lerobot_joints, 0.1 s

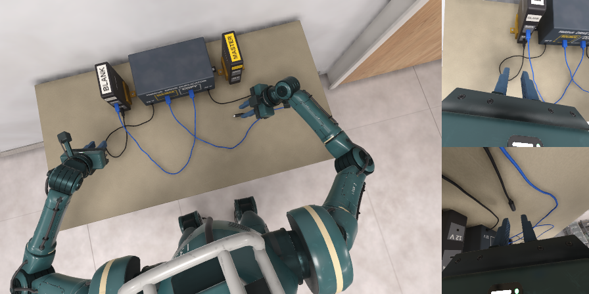R joints 35 45 -42 85 87 -73 -67, 481 -201 58, 4 60 -80, -100 7 0, 25. L joints 19 59 -18 125 51 -79 28, 461 290 187, 54 -12 -83, -22 -98 0, 26. Torso joints 446. Base. Camera 216 -47 1054, 16 -4 -99, -26 -97 -1
{"right_j1.pos": 34.8, "right_j2.pos": 44.5, "right_j3.pos": -42.2, "right_j4.pos": 85.3, "right_j5.pos": 87.4, "right_j6.pos": -72.7, "right_j7.pos": -66.6, "right_grip.pos": 23, "left_j1.pos": 19.0, "left_j2.pos": 58.9, "left_j3.pos": -18.5, "left_j4.pos": 125.2, "left_j5.pos": 51.2, "left_j6.pos": -79.2, "left_j7.pos": 28.0, "left_grip.pos": 23, "t1.pos": 445.8, "forward.pos": 0.0, "left.pos": 0.0, "turn_left.pos": 0.0}

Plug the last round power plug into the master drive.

{"right_j1.pos": 34.2, "right_j2.pos": 43.3, "right_j3.pos": -42.7, "right_j4.pos": 83.0, "right_j5.pos": 87.0, "right_j6.pos": -72.0, "right_j7.pos": -69.1, "right_grip.pos": 23, "left_j1.pos": 19.0, "left_j2.pos": 58.9, "left_j3.pos": -18.5, "left_j4.pos": 125.2, "left_j5.pos": 51.2, "left_j6.pos": -79.2, "left_j7.pos": 28.0, "left_grip.pos": 23, "t1.pos": 445.8, "forward.pos": 0.0, "left.pos": 0.0, "turn_left.pos": 0.0}
